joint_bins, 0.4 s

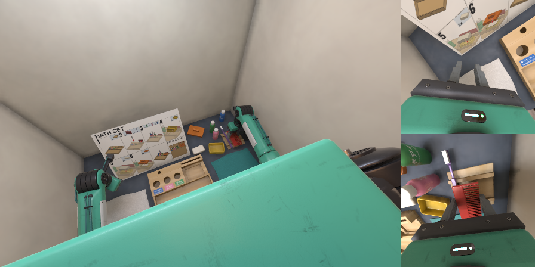R joints 11 17 3 75 22 -88 -7, 534 -403 59, 1 10 -100, -2 -99 -10, 55. L joints -8 7 -4 113 5 -84 -38, 471 259 150, 35 0 -94, -66 -71 -24, 32. Torso joints 930. Base. Head -21 57. Camera 117 -26 889, 51 -20 -84, -36 -93 0

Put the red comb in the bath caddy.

96 106 147 178 163 112 140 105 128 128 128 128 128 128 128 73 128 128 128 128 128 128
